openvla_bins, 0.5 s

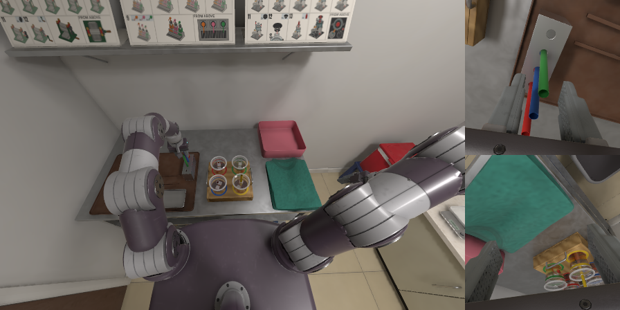R 457 151 658, -32 41 86, -49 70 -52, 94. L -282 0 883, -2 52 86, -98 15 -11, 38. Base. Camera 929, 0 -59 -81

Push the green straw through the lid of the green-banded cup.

128 128 128 128 128 128 255 127 149 162 128 128 128 104 128 128 128
